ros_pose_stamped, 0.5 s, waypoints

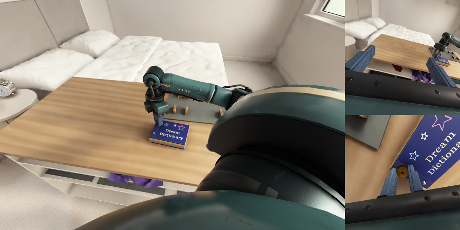R 436 -319 53, -1 1 -100, -97 23 1, 23. L 390 371 311, 65 -76 -7, -76 -65 -1, 110. Base. Head -45 44. Camera 87 -58 502, 51 -51 -69, -71 -71 0
right_pose: {position: {x: 0.4362, y: -0.3185, z: 0.0526}, orientation: {x: 0.621, y: -0.784, z: -0.004, w: 0.000}}
right_gripper: {position: 0.0233}
left_pose: {position: {x: 0.3897, y: 0.3713, z: 0.3107}, orientation: {x: 0.663, y: -0.309, z: 0.621, w: 0.282}}
left_gripper: {position: 0.1100}
base: {forward: 0.0000, left: 0.0000, turn_left: 0.000}
head: {pan: -0.786, tilt: 0.767}

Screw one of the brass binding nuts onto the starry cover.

right_pose: {position: {x: 0.4357, y: -0.3178, z: 0.0526}, orientation: {x: 0.411, y: -0.912, z: -0.002, w: 0.006}}
right_gripper: {position: 0.0000}
left_pose: {position: {x: 0.3896, y: 0.3714, z: 0.3107}, orientation: {x: 0.663, y: -0.309, z: 0.621, w: 0.282}}
base: {forward: 0.0001, left: 0.0000, turn_left: 0.000}
head: {pan: -0.784, tilt: 0.767}
